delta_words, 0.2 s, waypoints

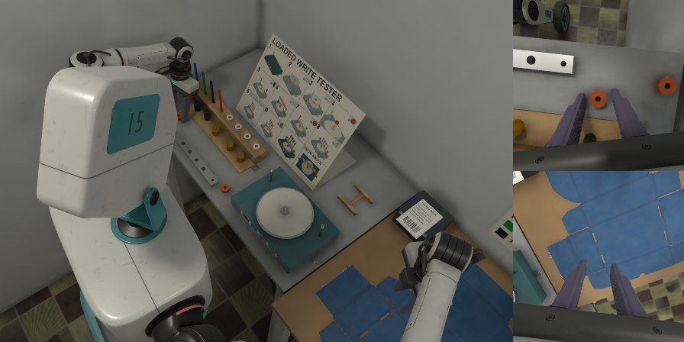R 347 956 305, 0 100 1, 11 1 -99, 40. L -246 1160 1009, -13 98 -16, -78 0 63, 43. Base. Camera 1997, 2 83 56, 100 -2 0

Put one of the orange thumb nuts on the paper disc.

R right 0 L right 0 ccw 1 close 37 B501500500
